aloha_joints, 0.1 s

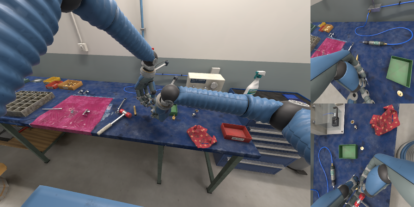R joints 80 18 94 105 51 74 26, 708 135 171, 58 73 -37, 4 -48 -88, 2, tips 27 56 197, 30 95 200, 11 72 101, -19 69 90. L joints 130 -1 19 80 -37 -50 91, 757 145 172, -21 -31 -93, -53 -76 37, 3, tips 27 -62 196, 37 -91 199, 7 -92 199, -23 -92 194. Torso joints 341. Camera 110 14 640, 79 13 -59, 16 -99 0
[2.265, -0.021, 0.326, 1.399, -0.641, -0.877, 1.590, 0.02, 0.027, -0.062, 0.196, 0.037, -0.091, 0.199, 0.007, -0.092, 0.199, -0.023, -0.092, 0.194, 1.395, 0.316, 1.633, 1.833, 0.893, 1.283, 0.458, 0.01, 0.027, 0.056, 0.197, 0.030, 0.095, 0.200, 0.011, 0.072, 0.101, -0.019, 0.069, 0.090, 0.341]

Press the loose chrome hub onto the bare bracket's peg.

[2.264, -0.021, 0.327, 1.395, -0.639, -0.883, 1.587, 0.00, 0.028, -0.084, 0.188, 0.036, -0.072, 0.191, 0.008, -0.084, 0.195, -0.022, -0.090, 0.193, 1.397, 0.308, 1.632, 1.822, 0.896, 1.284, 0.454, 0.00, 0.029, 0.070, 0.193, 0.032, 0.080, 0.195, 0.011, 0.072, 0.101, -0.019, 0.069, 0.091, 0.341]
